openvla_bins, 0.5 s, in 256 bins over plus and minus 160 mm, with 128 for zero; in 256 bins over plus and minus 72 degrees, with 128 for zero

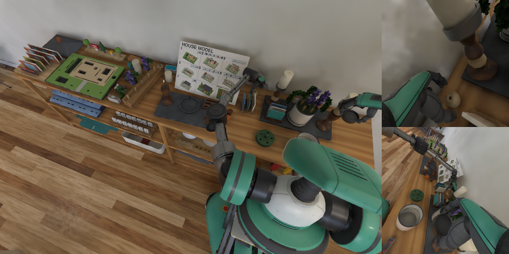R 671 -49 818, 2 49 87, -72 -60 35, 54, tips 15 8 125, 24 77 125, 6 77 125, -10 42 56, -22 41 51. L 413 -240 1233, 2 48 88, -78 56 -28, 66, tips 15 -6 124, 24 -87 126, 6 -88 125, -10 -40 66, -22 -39 59. Base. Camera 1815, -2 -49 -87

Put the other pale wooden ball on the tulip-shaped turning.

128 128 128 128 128 128 104 128 128 128 128 128 128 128 128 128 128 128 128 128 128 128 129 139 148 128 128 128 178 128 128 128 128 128 128 128 128 128 128 128 128 128 128 128 128 128 128
